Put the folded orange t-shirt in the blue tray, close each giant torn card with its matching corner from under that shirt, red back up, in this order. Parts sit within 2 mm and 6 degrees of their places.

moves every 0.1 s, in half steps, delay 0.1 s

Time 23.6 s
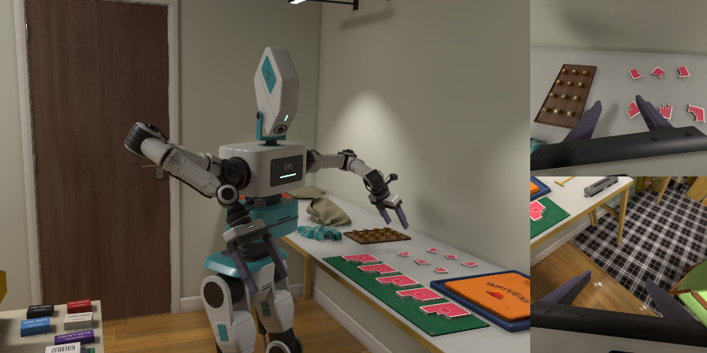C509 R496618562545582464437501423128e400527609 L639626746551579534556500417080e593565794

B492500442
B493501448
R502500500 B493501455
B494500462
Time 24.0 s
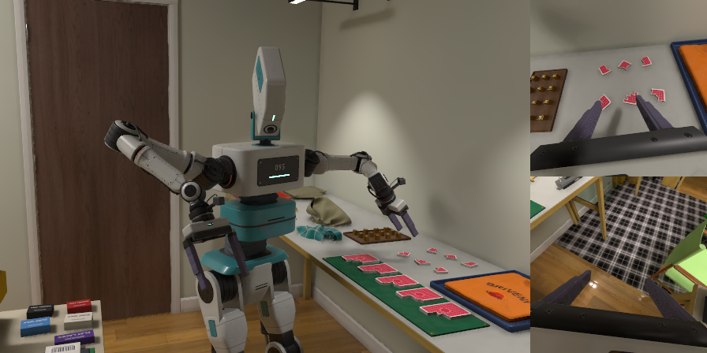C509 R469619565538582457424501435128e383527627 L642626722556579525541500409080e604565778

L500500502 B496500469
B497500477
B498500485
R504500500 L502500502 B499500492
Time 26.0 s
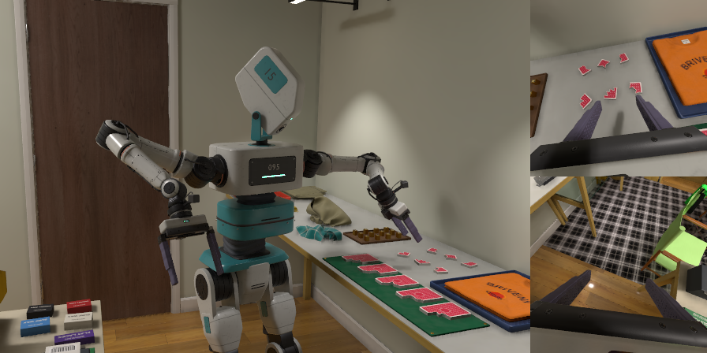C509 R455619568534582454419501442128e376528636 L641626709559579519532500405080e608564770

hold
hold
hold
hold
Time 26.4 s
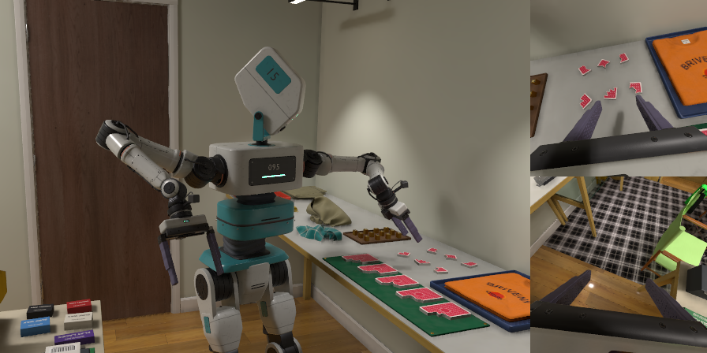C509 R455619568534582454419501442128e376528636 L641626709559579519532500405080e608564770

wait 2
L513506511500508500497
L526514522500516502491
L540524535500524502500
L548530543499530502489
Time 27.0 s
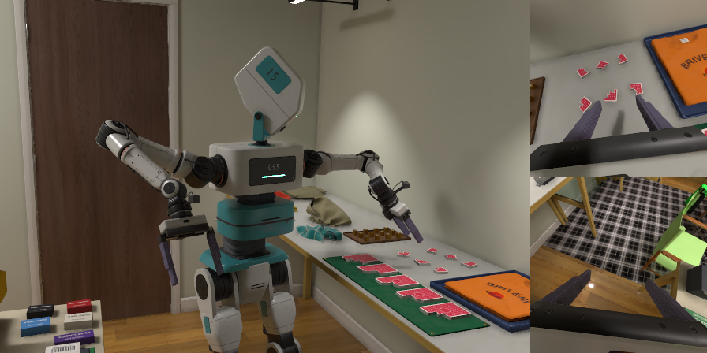C509 R455619568534582454419501442128e376528636 L645628712559579515524500403071e604559777

L551528547499532502500
L547526546499534502496
L541526545499534502500
L532526543500534502500
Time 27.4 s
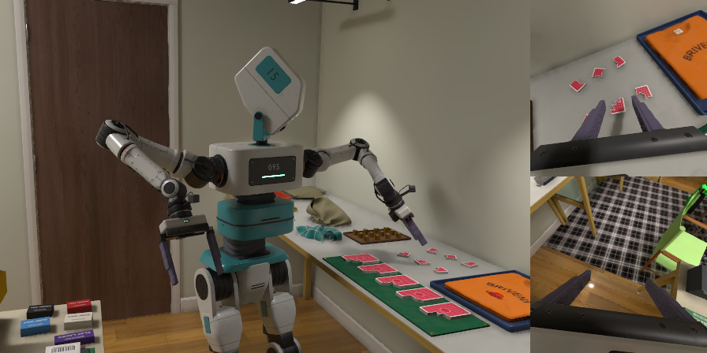C509 R455619568534582454419501442128e376528636 L656635722560580500500500400061e594546787

L519524541500534502500
L506520540499534502500
L488520542499534502500
L473524546499532502500
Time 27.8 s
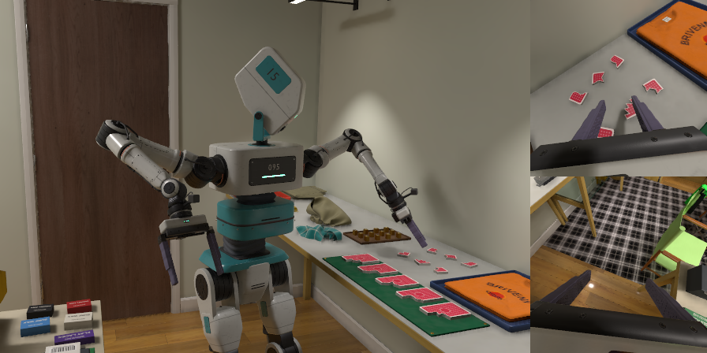C509 R455619568534582454419501442128e376528636 L659640732557581485474500403061e586538791

L457530548500528502500
L446534549500524502500e459498527
L452528537500516502500e460510531
L467520525500510500500e469512524
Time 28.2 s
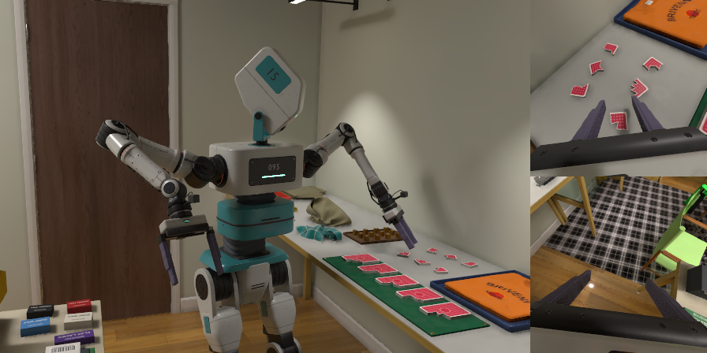C509 R455619568534582454419501442128e376528636 L649646743551582475455500411061e578536797

L483512513e485506512
Le498500500
hold
hold
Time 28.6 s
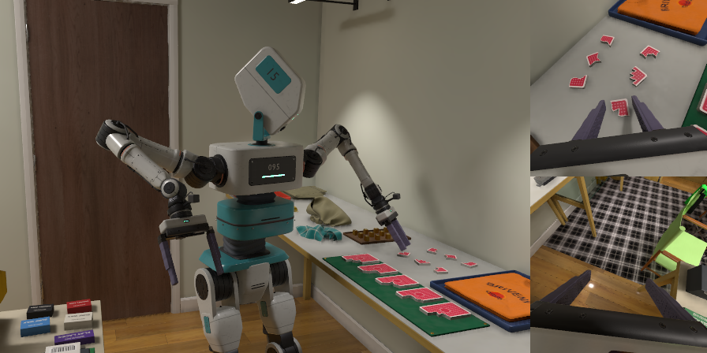C509 R455619568534582454419501442128e376528636 L646648745551582473453500412061e576537798

L502512500500500502497e500518506
L501524498
L501528498
L500526500
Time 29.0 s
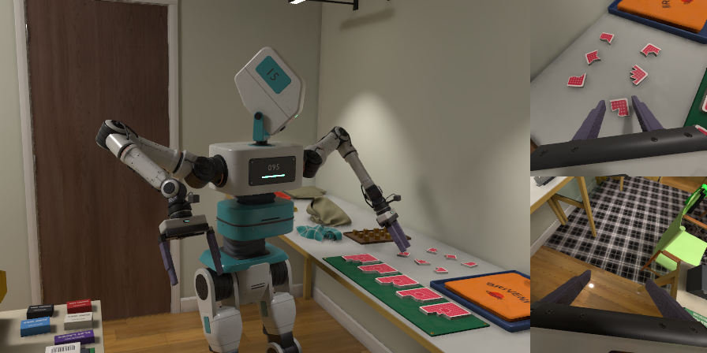C509 R454619568534582454419501442128e376528636 L646651745550582473453500412061e576540799

L500518500e496528509
L500512500500500500460
L500506500500500500460
L499506502500498500490
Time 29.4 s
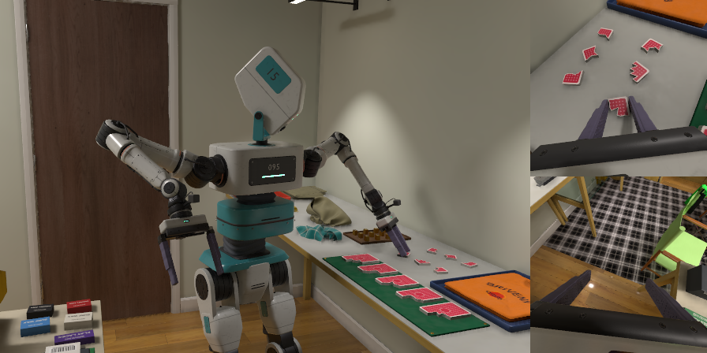C509 R454618568534582454419501442128e376528636 L646655744550582473452500412043e576546801

L500506502500498500490
L500506502500500500490
hold
hold
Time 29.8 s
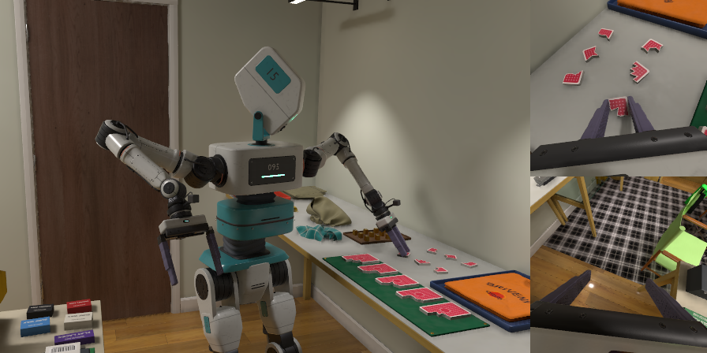C509 R454619568534582454419501442128e376528636 L646655744551582473453500412042e575547801

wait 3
L500484498500500502500
L498462490
L495440466500502500500
L493432442500506500500
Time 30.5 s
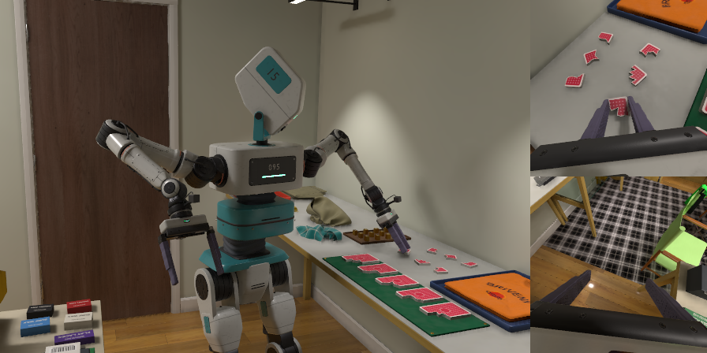C509 R455618568534582454418501442128e376528636 L646647741550582473452500412042e575540800

L491450418500510500500
L489474400500512500500
L489488391498514499500
L488496389498514500500
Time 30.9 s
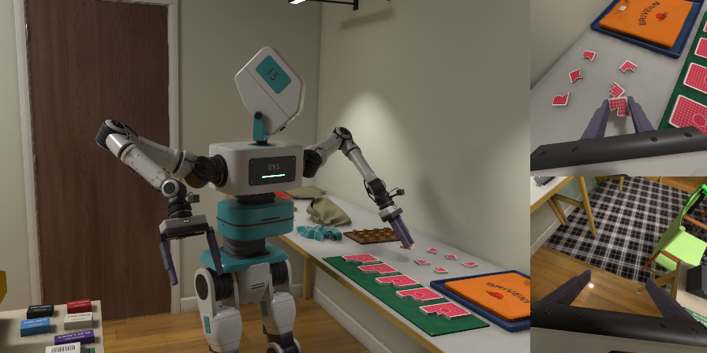C509 R455618568534582454418501442128e376528636 L644640724548582470446500416042e579539797

L488500389500516500500
L488500389500516500500
L489500391498516499500
L487500392498516499500
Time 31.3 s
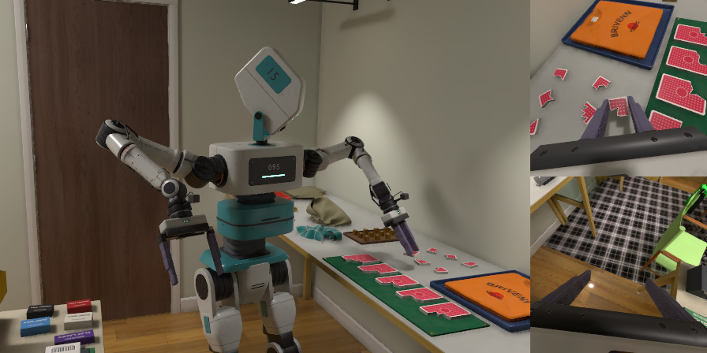C509 R455618568534582454418501442128e376528636 L641640697543582463435500424042e595552787

L487498392500516500500
L489498391500516500500
L489500391500516500500
L487500392500516500500
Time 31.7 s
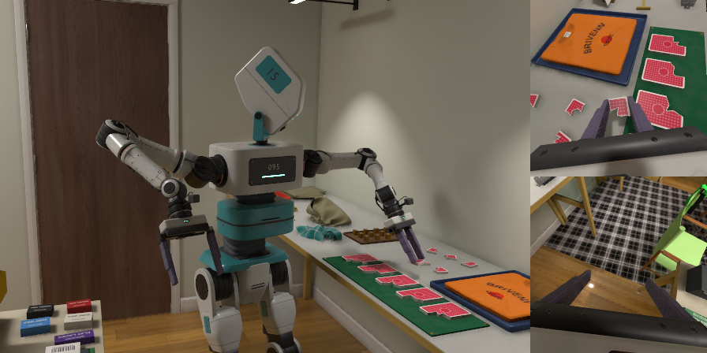C509 R455618568534582454418501442128e376528636 L638640673538582458427500432042e606563773

L487500392498516499500
L487500392498516499500
L487500392500516500500
L487498392500516500500
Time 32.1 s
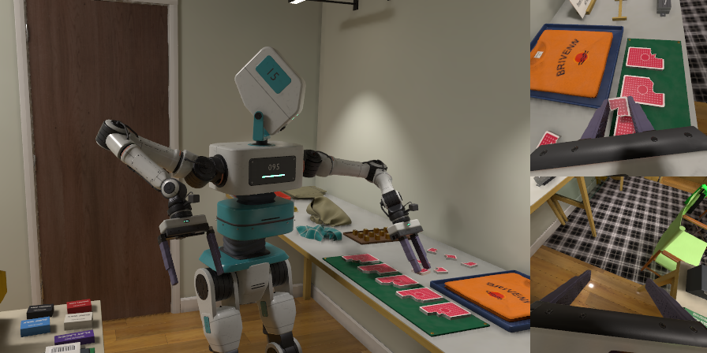C509 R454618568534582454418501442128e376528636 L635640649533582454419500442042e613573754

L489498391498514499500
L487500392498514499500
L487500392500516500500e503514406
L487500392500516500500
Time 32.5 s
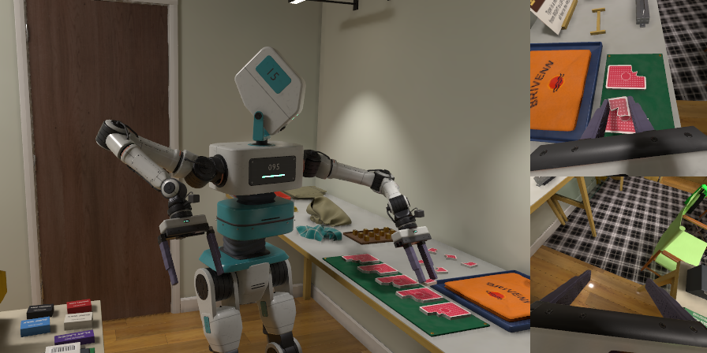C509 R455618568534582454418501442128e376528636 L632640625527582450413500451042e615578733

L487498392498516499500
L487504394498516499500
L488514398500512498500
L488528406500510500500
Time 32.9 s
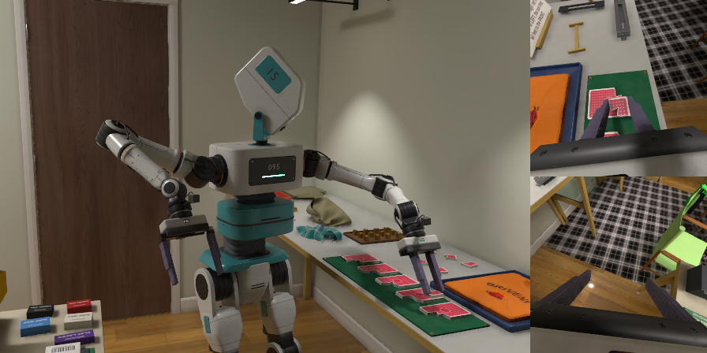C509 R455618568534582454418501442128e376528636 L629641601522582447408500462042e611581712

L492532430
L497526455498504499500
L499516480
hold
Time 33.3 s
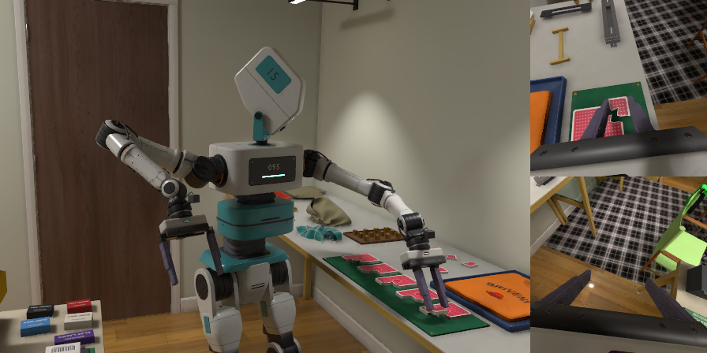C509 R455619568534582454419501442128e376528636 L628647590520582446406500465042e606583701

hold
hold
hold
L500514500
L500526500
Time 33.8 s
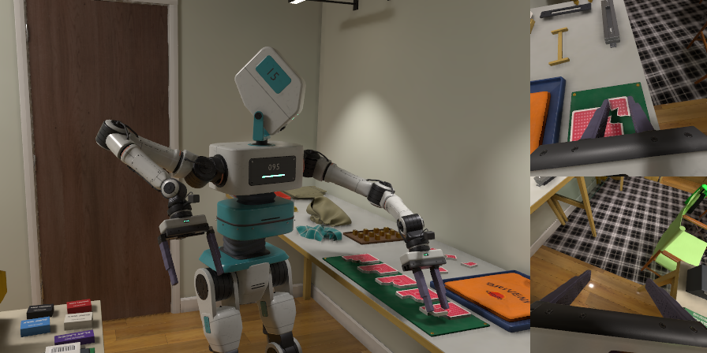C509 R454619568534582454419501442128e376528636 L628648590520582446406500465042e606584701

L500528500
L500522502
L500514502
L500508500500502500510
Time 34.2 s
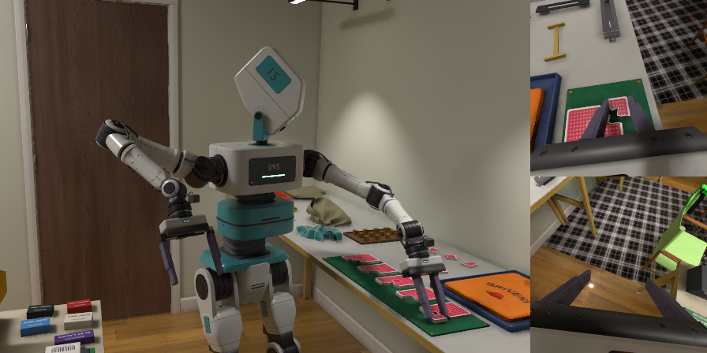C509 R455619568534582454419501442128e376528636 L628653590520582446406500465042e605586700

L500504500500500500508
L500502500
hold
L500498500
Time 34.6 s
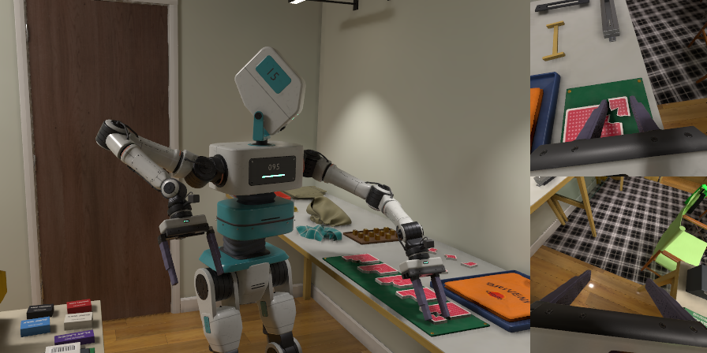C509 R454619568534582454419501442128e376528636 L628653590520582446406500465052e605586700

L500484500
L500472498500504500496
L498476492500514500500
L496488485498524500478
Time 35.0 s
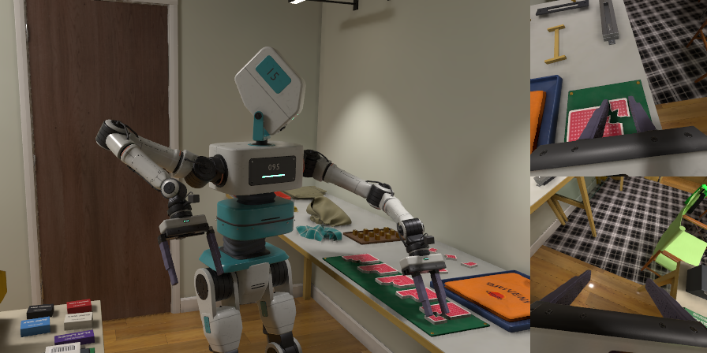C509 R454618568534582454419501442128e376528636 L628649590517582445405500470046e605584700

L493494481496530499500
L491496482496532499500
L491500482496532499500
L491504482496532499500
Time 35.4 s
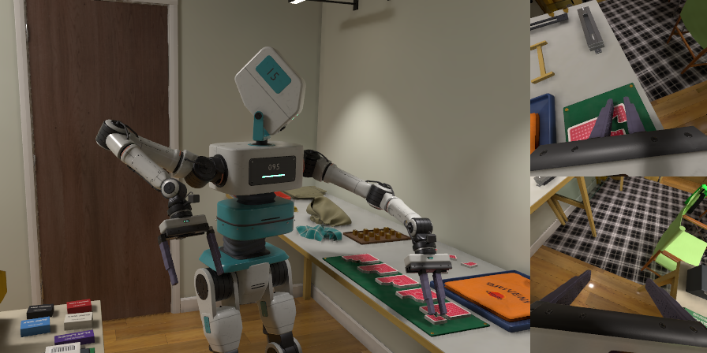C509 R454618568534582454419501442128e376528636 L626648586504580440400500493024e604585698

L494506483498532500500
L494506483498530500500
L495514489498518499500
L498522499
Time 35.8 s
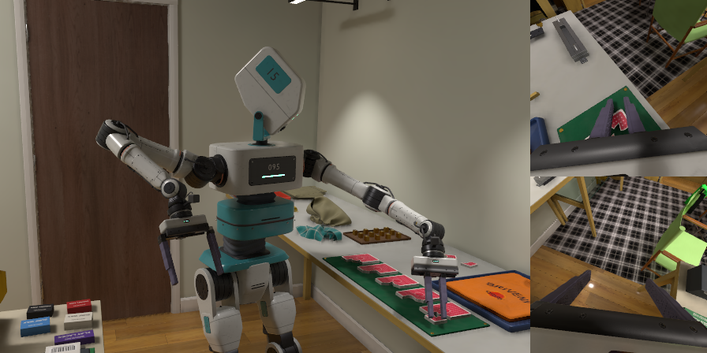C509 R454619568534582454418501442128e376528636 L625650582492579439401499512024e599585691

L501518504
L505508505500500500500
L510504508
L512502514
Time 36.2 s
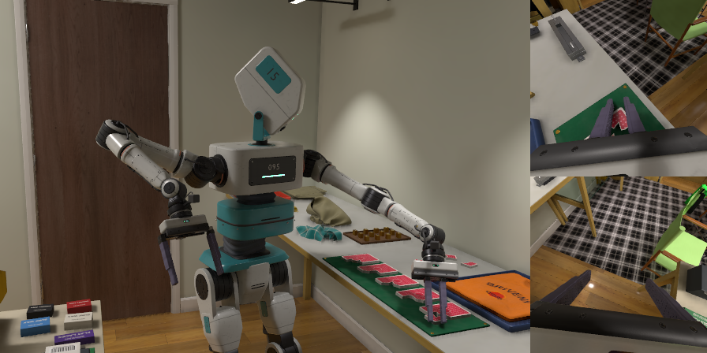C509 R454619568534582454419501442128e376528636 L625653583492579439401499513024e599587691

L515500517
L514500515
L510500514
L508502515
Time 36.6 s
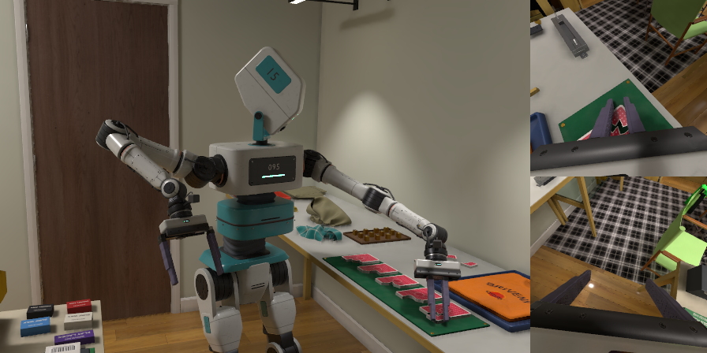C509 R455619568534582454419501442128e376528636 L628653586492579439401500513024e600587693

L506500515
L506502515500500500507
L504502509
hold
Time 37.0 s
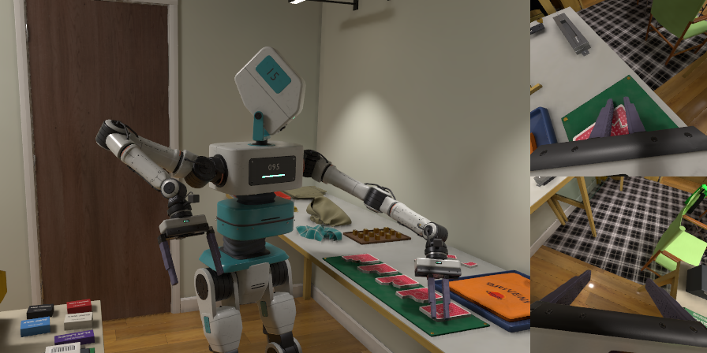C509 R454618568534582454419501442128e376528636 L629653589492579439401500513025e602587697

hold
hold
hold
L500498498
L496488493
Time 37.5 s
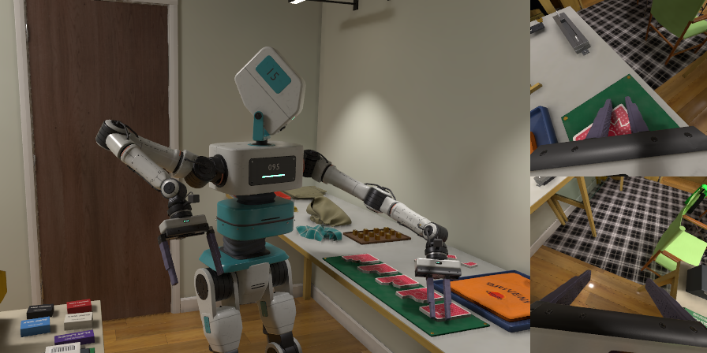C509 R454619568534582454419501442128e376528636 L629653589492579439401500513032e602587697

L495478487
L496482491
hold
hold
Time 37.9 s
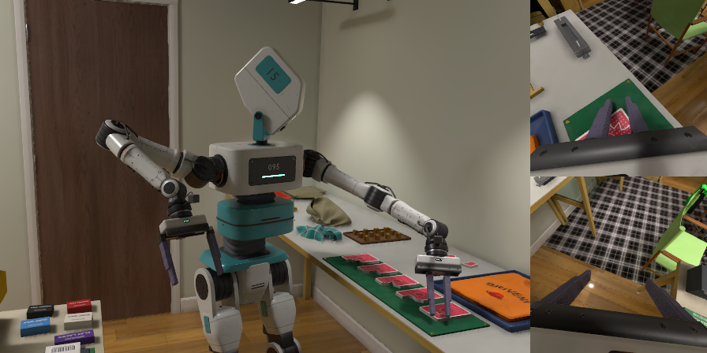C509 R455619568534582454419501442128e376528636 L629650588492579439401500513032e602586696

hold
L504482509
L510462522500496500506
L523456550500486500500
L534462576500476500512
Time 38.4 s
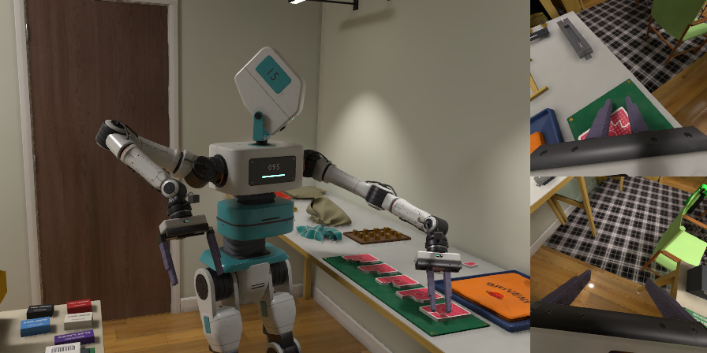C509 R455619568534582454419501442128e376528636 L630645591494579439400500510032e607584704

L539476589502468500500
L539488589502466501506
L536496584500464502500
L535500582500464502506
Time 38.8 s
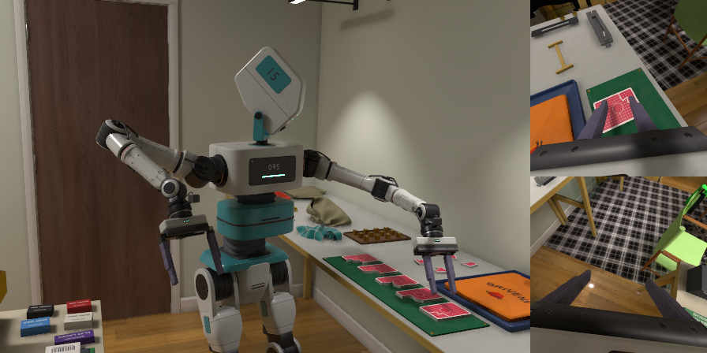C509 R455619568534582454419501442128e376528636 L639640610509579440401500485050e614581726

L534500578500464502500
L536500577500462502506
L536500577500462502500
L537502579502464501505
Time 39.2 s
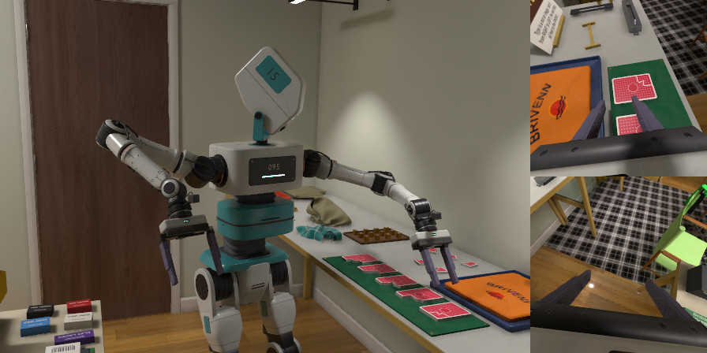C509 R454619568534582454419501442128e376528636 L647640628525579445409500458062e615578740

L535500580502464501500
L535502580502464501505
L535500580500462502500
L535500582500462500503
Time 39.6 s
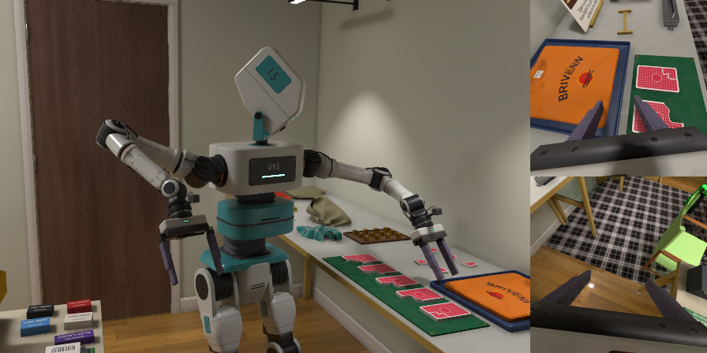C509 R454619568534582454419501442128e376528636 L655640645538580454424500435072e614576750

L535500582502464500500
L535502582502464501503
L536502584500462502500
L536502584500462502500
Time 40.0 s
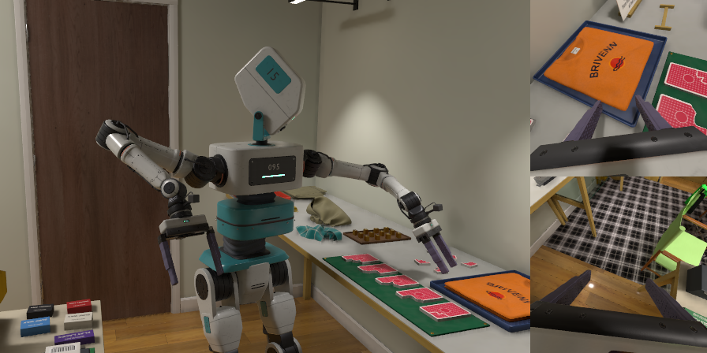C509 R454619568534582454419501442128e376528636 L663640663549581467445499416078e612572759

L535500582500464500500
L534500584502464500500
L534500584502464501500
L536500584500462502503
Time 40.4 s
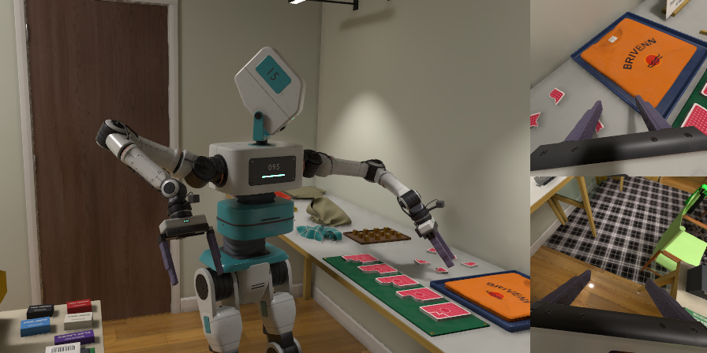C509 R454619568534582454419501442128e376528636 L670640682556581482471499404078e610569765

L533502582500462502500
L533500582502464500500
L533500582502464500500
L532500583500464502500
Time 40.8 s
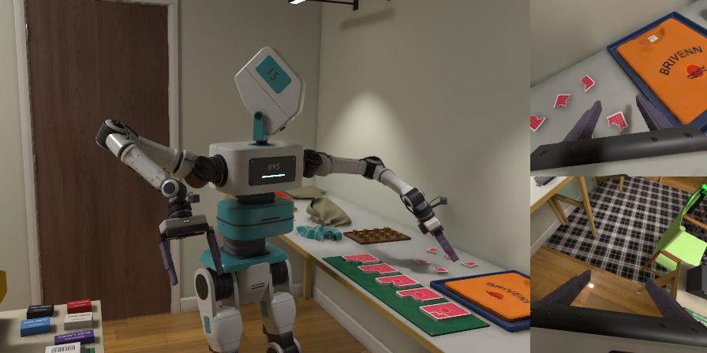C509 R455619568534582454419501442128e376528636 L678640700558581499498500400081e609567768

L531500581500462502500
L532500583500462500500
L532502585500464500500
L533504587502464501500
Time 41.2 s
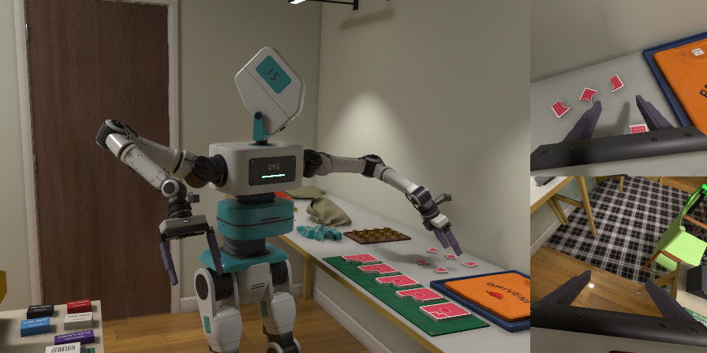C509 R455619568534582454419501442128e376528636 L684640716556582513523499403081e608566769

L533516587502466501500
L532530583500470500500
L528532567500480500500
L518526545500488500500
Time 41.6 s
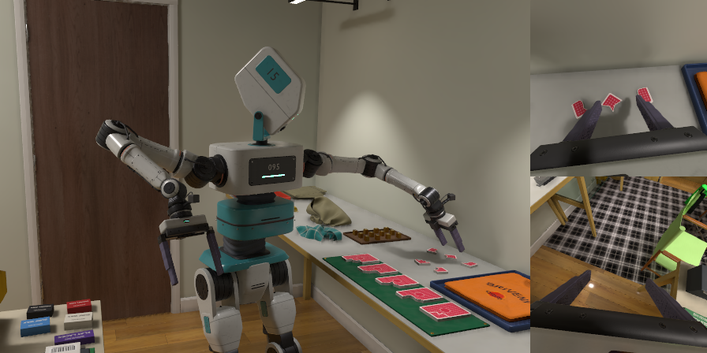C509 R455619568534582454419501442128e376528636 L692644737550582528549500413081e608567769

L507514521
L502504508
hold
hold
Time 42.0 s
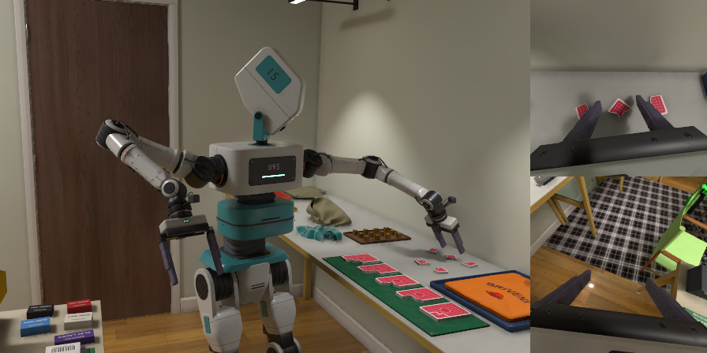C509 R454619568534582454419501442128e376528636 L693647741549582530552500415081e608567769

L498512499
L497524497
L497530497
L498526499
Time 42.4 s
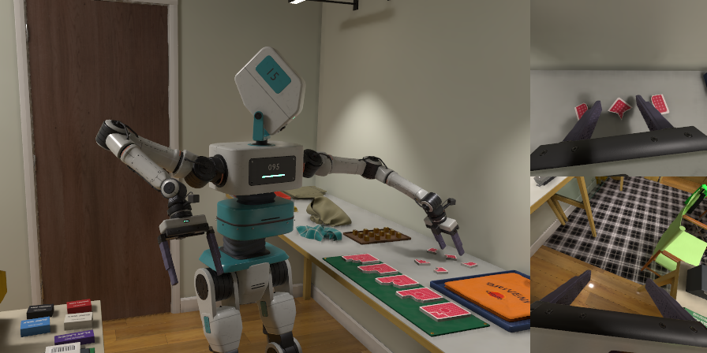C509 R454619568534582454419501442128e376528636 L693650741549582530552500414081e608569768

L500518500
L500510500500500500460
L500506500500500500460
L500504500500500500460
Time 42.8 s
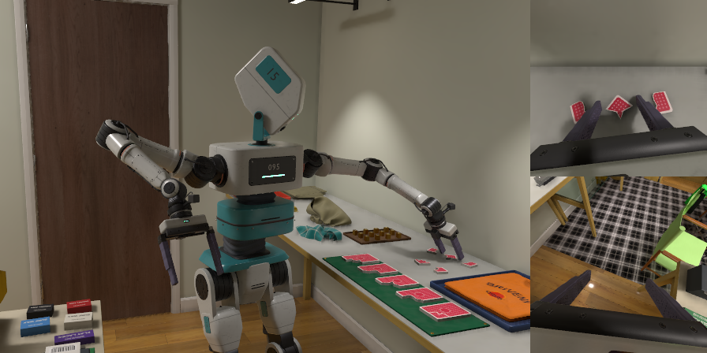C509 R455619568534582454419501442128e376528636 L693654741549582530552500414081e609570767

L500502500500500500460
L500502500500500500490
L500502500500500500490
L500502500500500500490
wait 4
L497480497
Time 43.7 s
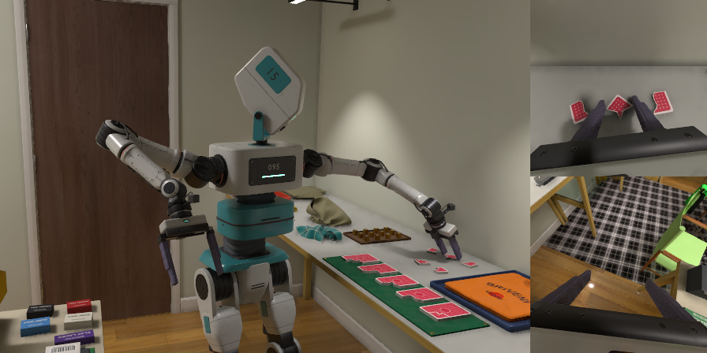C509 R454619568534582454419501442128e376528636 L693654741549582530552500414063e609570767

L492458492500502500500
L479440476500510500500
L462440458500522500500
L454458450500530500500
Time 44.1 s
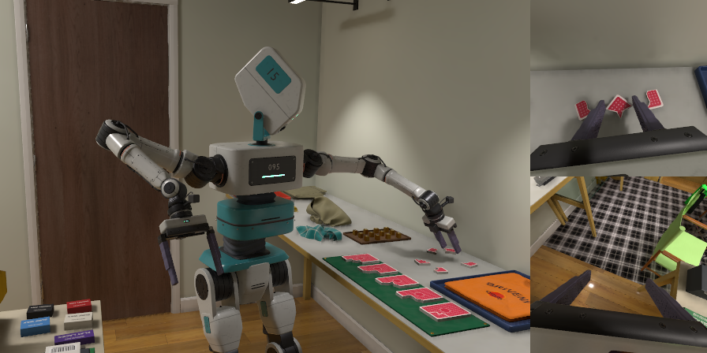C509 R455619568534582454418501442128e376528636 L688643735552582525544500410063e607564772

L454478448500534500500
L456492449500536502500
L458496451500538502500
L461498454500538500500
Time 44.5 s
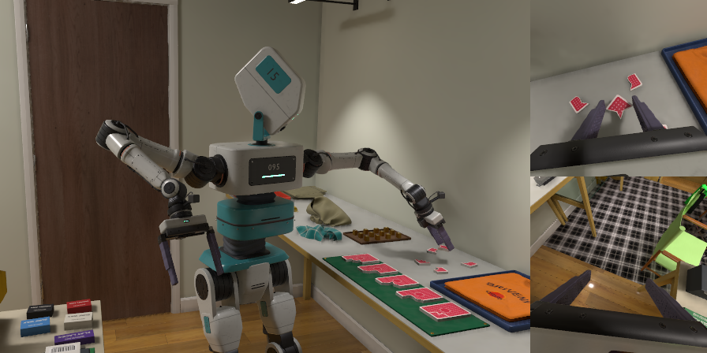C509 R455619568534582454418501442128e376528636 L678640724556582511518501402063e604559777

L462500456500536500500
L462500458499536502500
L465500459499538502500
L464500458500538500500
